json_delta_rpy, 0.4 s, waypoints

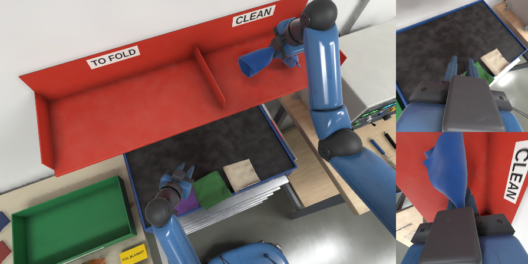R 779 -188 415, 45 4 -89, 89 7 45, 17. L 558 180 184, 62 -48 -62, -61 -79 0, 24. Base. Camera 298 199 991, 43 -11 -90, -29 -96 -2

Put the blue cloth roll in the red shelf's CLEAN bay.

{"right": {"position": {"x": -0.6, "y": 0.0, "z": 0.9}, "rotation": {"roll": 0.0, "pitch": -0.1, "yaw": 0.0}, "grip": 0.10}, "left": {"position": {"x": -0.5, "y": 0.1, "z": 0.3}}, "base": {"forward": 11.7, "left": 0.0, "turn_left": 0.0}}
